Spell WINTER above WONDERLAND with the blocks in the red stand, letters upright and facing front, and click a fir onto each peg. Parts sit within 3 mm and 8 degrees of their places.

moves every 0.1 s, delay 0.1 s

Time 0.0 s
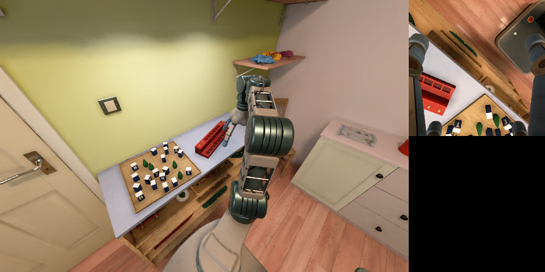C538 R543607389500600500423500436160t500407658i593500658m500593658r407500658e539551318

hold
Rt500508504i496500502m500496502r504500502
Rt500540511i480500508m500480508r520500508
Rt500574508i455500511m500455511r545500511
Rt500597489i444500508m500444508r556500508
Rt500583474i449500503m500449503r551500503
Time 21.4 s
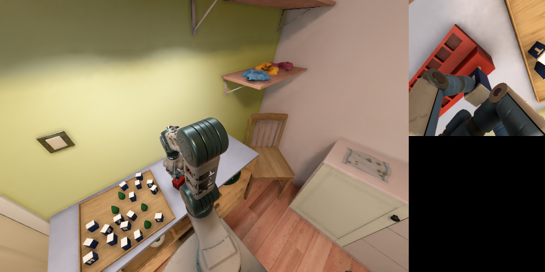C538 R465656370496599513418489556019t500482657i477500598m500520659r479500625e500551312

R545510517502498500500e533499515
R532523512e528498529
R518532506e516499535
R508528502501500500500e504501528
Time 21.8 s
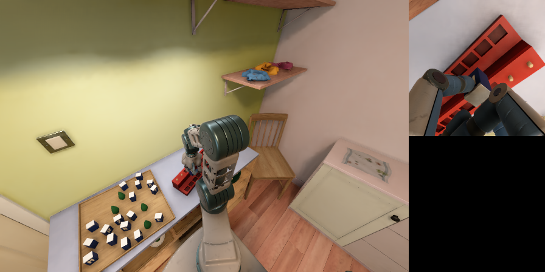C538 R483661378495599515417488554019t500482657i477500598m500520659r479500625e512551319

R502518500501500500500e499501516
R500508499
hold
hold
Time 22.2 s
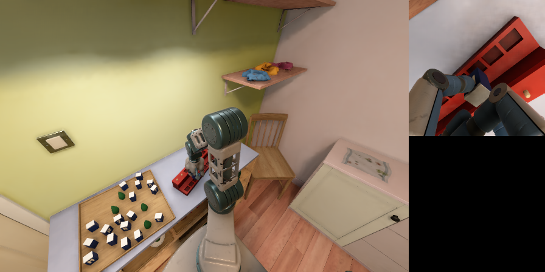C538 R486670378496599516417488554019t500482657i477500598m500520659r479500625e513551327

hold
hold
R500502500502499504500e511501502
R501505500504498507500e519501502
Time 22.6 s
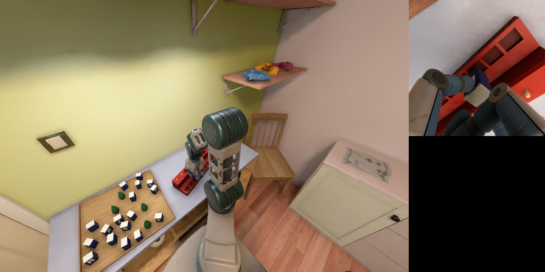C538 R486670378495599516417487553019t500482657i477500598m500520659r479500625e514551327

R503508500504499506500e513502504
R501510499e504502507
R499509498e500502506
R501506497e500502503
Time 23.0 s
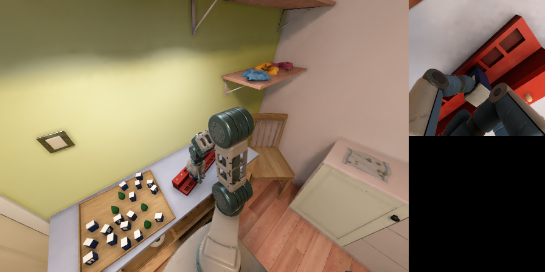C538 R486674378488597520417479552019t500482657i477500598m500520659r479500625e518552329

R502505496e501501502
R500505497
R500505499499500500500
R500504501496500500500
